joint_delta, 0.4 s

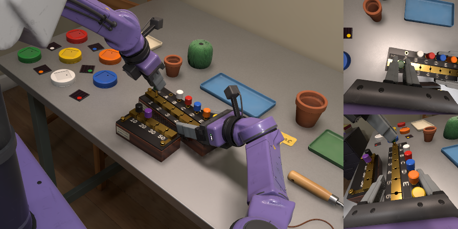R joints 80 -14 88 31 136 58 -96, 573 258 45, -8 92 -39, 100 9 0, 75. L joints 164 28 -7 111 -37 -26 -154, 551 386 96, 51 4 -86, 8 -100 0, 16. Torso joints 607. Camera -14 -359 732, 50 60 -62, 79 -61 5

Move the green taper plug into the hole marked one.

R491477496457496517481490 L485502500495494511499484 T499
